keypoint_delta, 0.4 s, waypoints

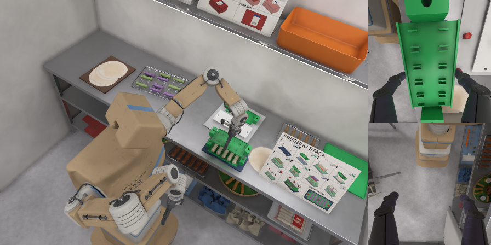R 58 1172 454, 0 100 0, 53 0 85, 126, tips 0 -74 146, 0 74 147. L 380 1273 898, 1 100 -1, 53 0 85, 98, tips 0 59 146, 0 -56 147. Base. Camera 1414, 7 78 62, 100 -9 0

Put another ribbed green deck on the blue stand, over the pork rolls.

R500500500501500500501500500 L500540499493500489507500515t500488501i500518500 B500500500
